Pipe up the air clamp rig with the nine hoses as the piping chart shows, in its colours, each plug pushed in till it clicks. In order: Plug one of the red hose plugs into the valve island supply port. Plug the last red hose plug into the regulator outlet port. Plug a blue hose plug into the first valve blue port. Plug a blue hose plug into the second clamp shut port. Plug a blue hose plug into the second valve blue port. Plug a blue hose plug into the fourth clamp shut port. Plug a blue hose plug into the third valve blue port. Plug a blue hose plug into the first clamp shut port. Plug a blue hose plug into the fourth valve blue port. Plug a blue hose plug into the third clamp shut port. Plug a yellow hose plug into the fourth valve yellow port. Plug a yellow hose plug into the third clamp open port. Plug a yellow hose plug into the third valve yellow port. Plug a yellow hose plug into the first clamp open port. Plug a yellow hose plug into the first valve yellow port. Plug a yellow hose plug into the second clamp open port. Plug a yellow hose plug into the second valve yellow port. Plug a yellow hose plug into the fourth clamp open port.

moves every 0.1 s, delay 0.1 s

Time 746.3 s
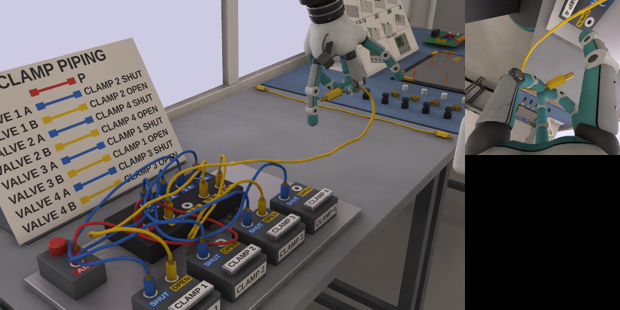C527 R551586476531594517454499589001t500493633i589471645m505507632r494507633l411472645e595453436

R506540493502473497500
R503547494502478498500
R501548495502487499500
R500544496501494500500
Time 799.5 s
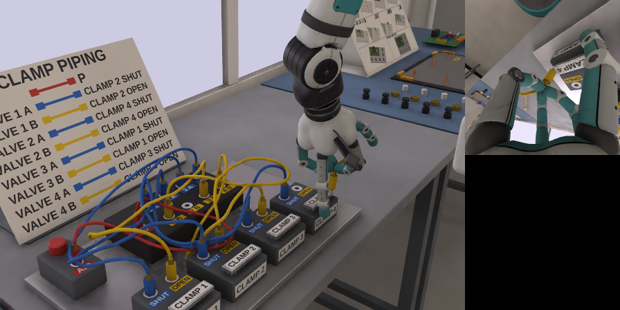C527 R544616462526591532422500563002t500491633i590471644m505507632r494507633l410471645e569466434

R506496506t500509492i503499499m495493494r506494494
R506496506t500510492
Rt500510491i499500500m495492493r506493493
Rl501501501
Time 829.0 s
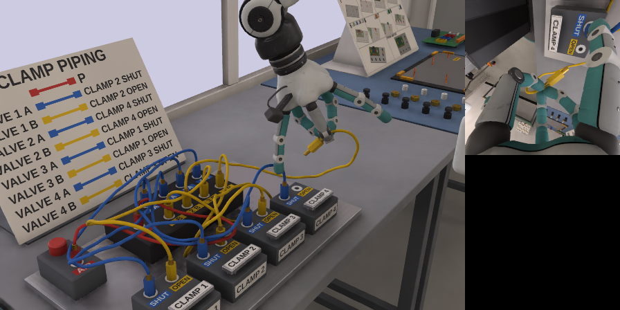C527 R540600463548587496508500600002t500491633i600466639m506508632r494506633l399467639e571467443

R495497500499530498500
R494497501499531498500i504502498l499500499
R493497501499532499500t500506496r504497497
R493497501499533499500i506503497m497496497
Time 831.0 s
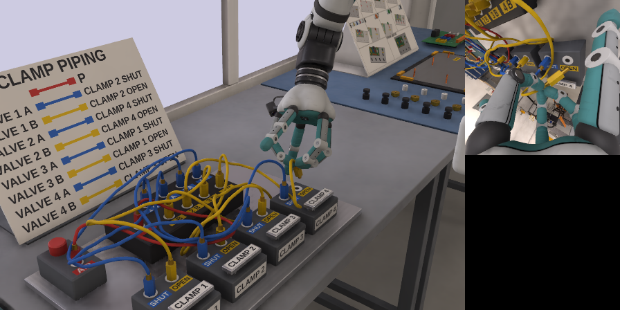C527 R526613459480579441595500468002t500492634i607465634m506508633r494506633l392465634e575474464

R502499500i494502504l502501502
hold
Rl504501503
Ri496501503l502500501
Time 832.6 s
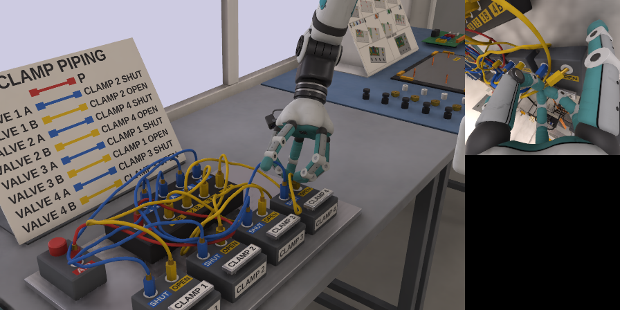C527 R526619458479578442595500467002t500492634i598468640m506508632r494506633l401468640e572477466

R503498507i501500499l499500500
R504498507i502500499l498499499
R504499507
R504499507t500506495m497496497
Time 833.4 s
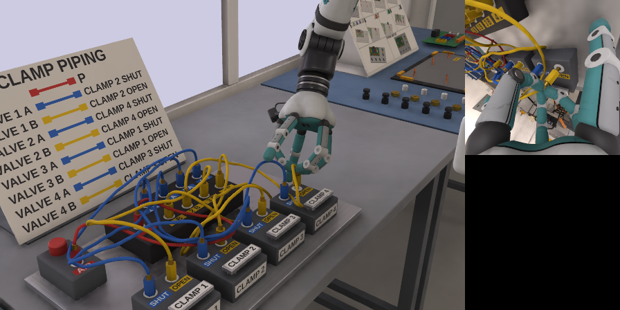C527 R528617463479578442595501467002t500492633i600468639m505508633r494506633l400467639e574477468

R504501505t500505496i502499498m498496497l497499498
R503501502t500506495i502499499l498500499
R501501500m497495496r505496496
R501501500t500507494i499500501l501500501
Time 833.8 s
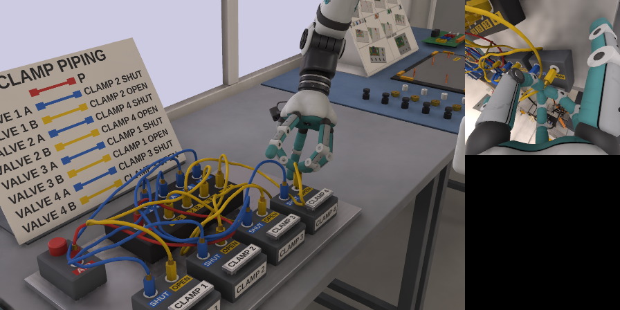C527 R528617464479578441595501467002t500492634i602467638m505508633r494506633l398467638e574477469

Rt500508494m496494496l502501501
Rt500508493i497501502m496494495r505495495l503501502
Rt500509493i497501502r506494495l503501502
R502502501t500509492i496501502m496493494r506494494l503501502
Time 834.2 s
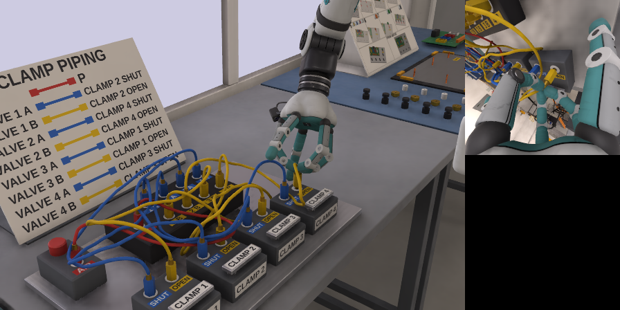C527 R528617464479578441595501467002t500492634i599467640m505508633r494506633l401468640e574477469

R501503500t500510492i496501502m495493494l503501502
R501505500i496501502m495492494l504501502
R502506500t500511491i497501502r507493493l504501502
R502507501
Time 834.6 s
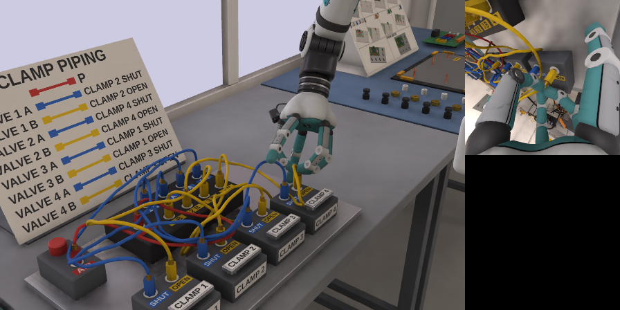C527 R528618464479578441595501467001t500492633i595469642m505508632r494506632l405469642e574478470

R501507500t500511491i497502502m494491493r507492493l503501502
R501507500t500512490i496502502r508492492l504501502
R502508500t500510492m495492494r507493494
R503508501t500507495i499500500m497494496r505496496l501500500
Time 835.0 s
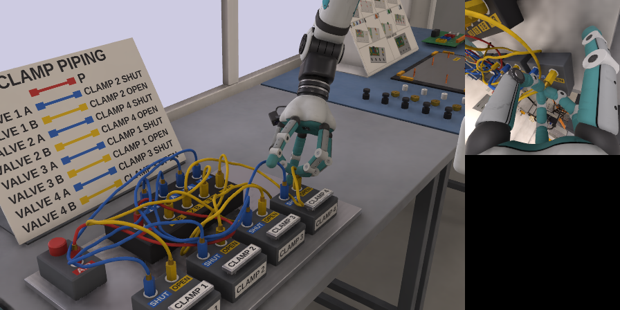C527 R528620464479578441595501467000t500493632i591471644m505508632r494505632l409470644e573479470

R503508501i503499499l497499499
Rt500505497i506498497m498496498r504498498l494498497
Rt500504498i508497496m499497499l492498496
Ri508497495l492498495
R502505500i507498495l493498495
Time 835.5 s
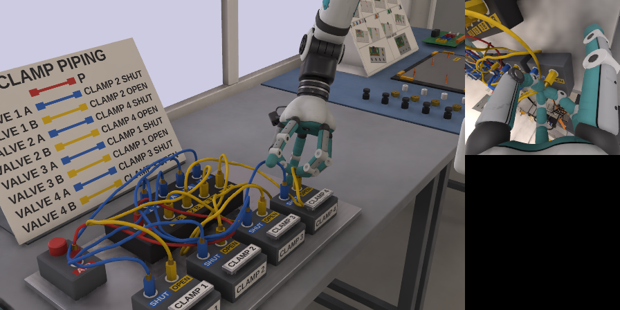C527 R528620464479578442595501467001t500492632i597468641m505508632r494505632l403468641e573479470

R502500500
R501498500t500503498i504499497r503499499l496499497
Rt500499499i506498496m501500500r500503500l494498496
R501499500t500493499i508497494m504504500r497507500l491497493
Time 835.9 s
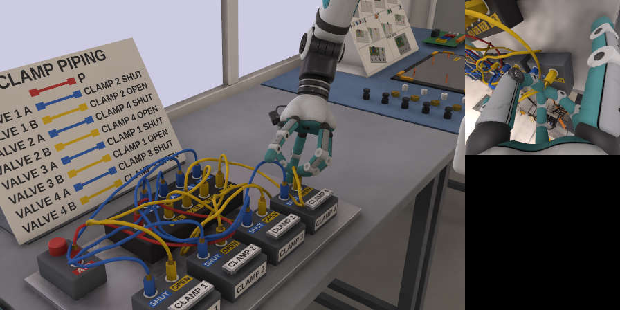C527 R528619464479578442595501467002t500492633i603467637m505508632r494506632l397467637e574479470

Rt500492499i508497493m505505500r496508500l492497493
Rt500492500
hold
Rt500499501i503499497
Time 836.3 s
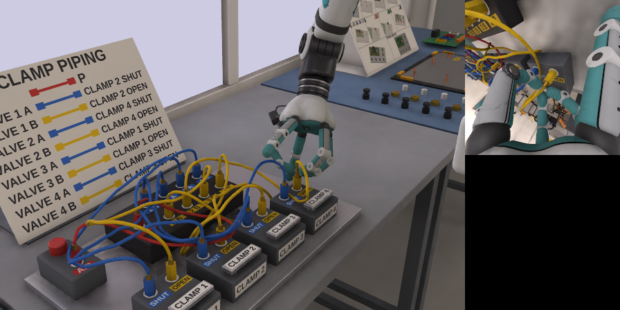C527 R528619464479579442595500467017t500483632i610464631m510513632r490513632l388464630e574478470

hold
hold
hold
R503490502t500498500m501502500r499501500
R504481505t500495500m503505500r497504500
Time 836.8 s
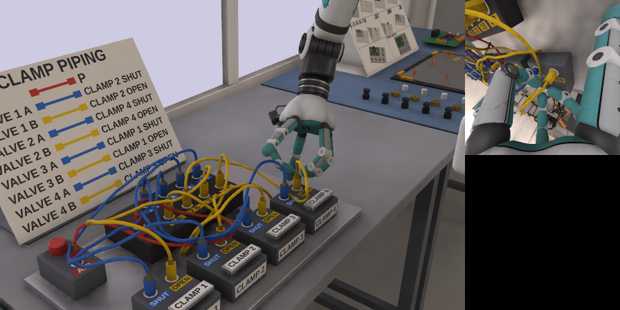C527 R528618464479579442595500467019t500483633i611464631m510514632r489514632l388463629e574477469

R507476508t500491500m505507500r495507500
R509475511500499499500t500490499m506509500r494509500
R511473516t500489501m507509502r493510502
R513470521t500489505m507510505r493510505
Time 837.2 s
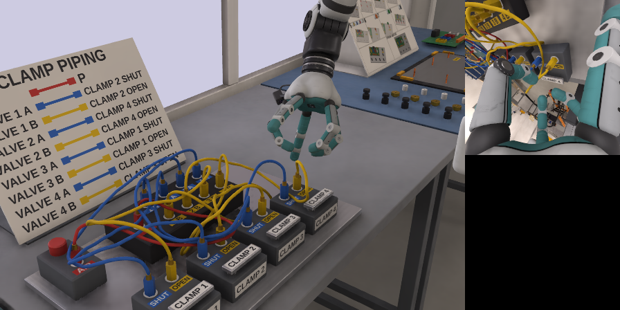C527 R531607469480579442595500468040t500472633i611464631m516522632r484522633l388463629e581471467

R515467523t500491506m506508507r494508507
R516465524501499500500
R516462525504498499500t500498502
R515458524508496497500t500498502m501501501
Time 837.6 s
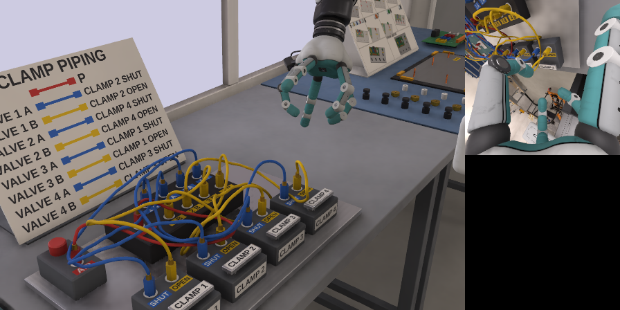C527 R538591480481581444595501469059t500463639i611464631m522530639r478530639l388463629e591463463

R514456521515494495500t500500501
R513455518521492494500
R512457517525491493500
R512462517527493493500t500499500
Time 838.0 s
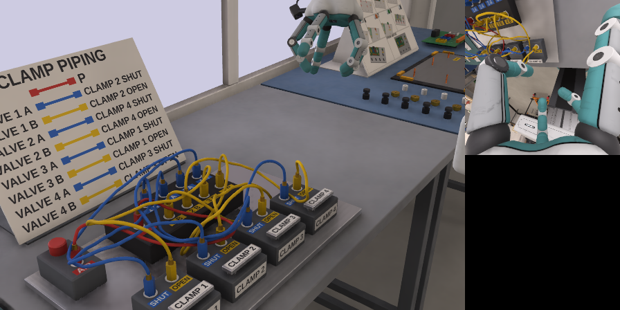C527 R544572490493595469598500479059t500463640i611464630m522531639r477530640l388463629e602453447

R514470518527495494500
R515477518525497495500
R512484514519499496500
R508490509513500498500
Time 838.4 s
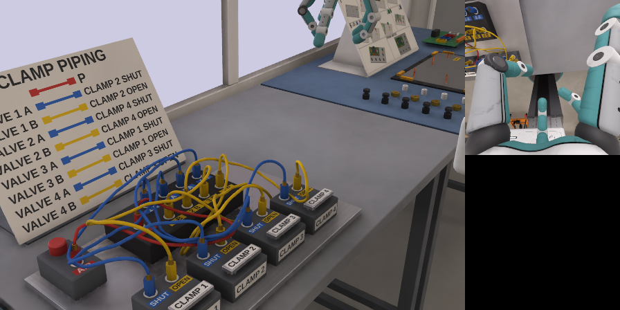C527 R550562499501600504599500484060t500462640i612464630m522531639r477530640l388463629e612449434

R505495506508500499500
R503497504504499499500
R502498502502499499500
hold
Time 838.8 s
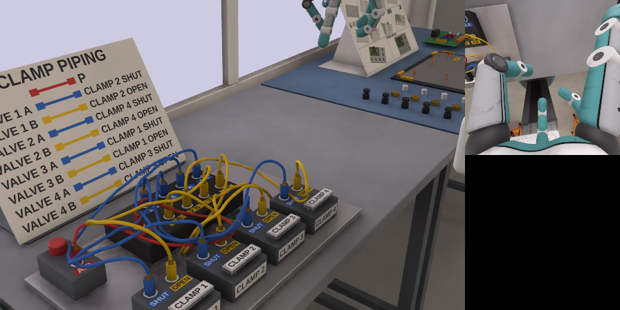C527 R551560501502599512599500484060t500462640i612464630m522531639r477530640l388463629e614448431

hold
hold
hold
hold
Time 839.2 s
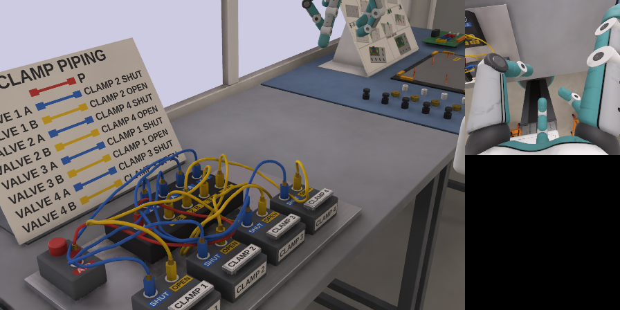C527 R551560501502599512599500484060t500462640i612464630m522531639r477530640l388463629e614448431

hold
hold
hold
hold
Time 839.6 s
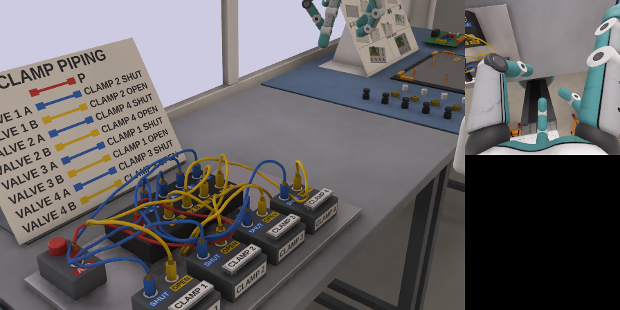C527 R551560501502599512599500484060t500462640i612464630m522531639r477530640l388463629e614448431

done
